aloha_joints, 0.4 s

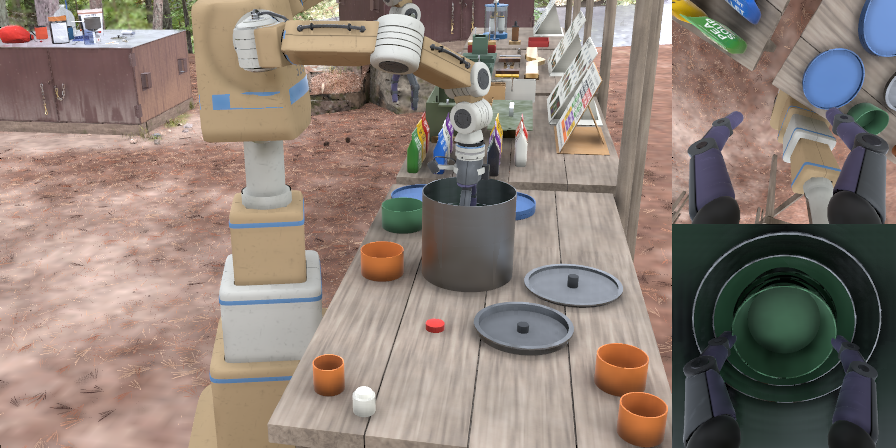R joints 96 32 -124 78 -61 11 67, 447 -329 117, 0 0 -100, 35 94 0, 114, tips 0 -65 147, 0 66 148. L joints 119 35 -122 106 -70 19 -92, 390 280 253, 0 0 -100, 35 -94 0, 99, tips 0 58 146, 0 -57 147. Torso joints 589. Base. Camera 111 -1860 722, 3 93 -36, 100 -5 -3
[2.085, 0.605, -2.124, 1.852, -1.218, 0.329, -1.599, 0.78, 0.000, 0.058, 0.146, 0.000, -0.057, 0.147, 1.676, 0.564, -2.157, 1.359, -1.059, 0.189, 1.175, 0.91, 0.000, -0.065, 0.147, 0.000, 0.066, 0.148, 0.589, 0.000, 0.000, 0.000]

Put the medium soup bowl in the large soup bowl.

[2.085, 0.605, -2.124, 1.852, -1.218, 0.329, -1.599, 0.79, 0.000, 0.058, 0.146, 0.000, -0.058, 0.147, 1.623, 0.548, -2.161, 1.315, -1.022, 0.173, 1.160, 0.79, 0.000, -0.036, 0.149, 0.000, 0.021, 0.148, 0.589, 0.000, 0.000, 0.000]
